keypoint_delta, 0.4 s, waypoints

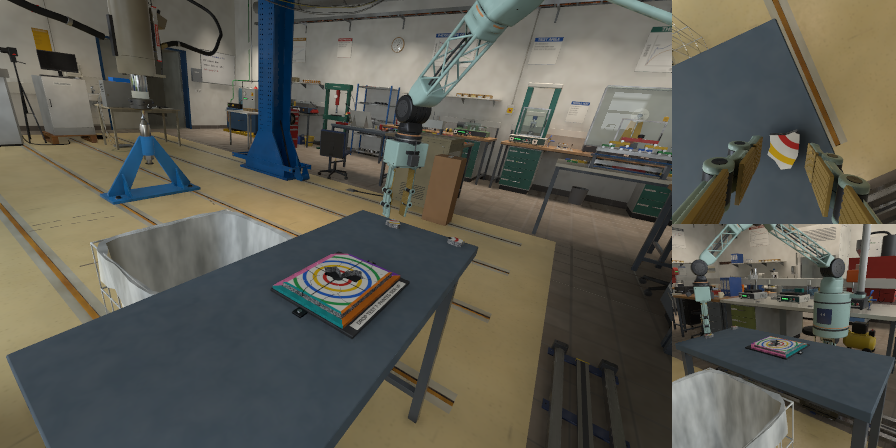R 248 345 1042, 0 100 0, 93 0 36, 56. Camera 1258, 4 37 93, 100 -9 0

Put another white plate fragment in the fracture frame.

R500526500500500500500500499
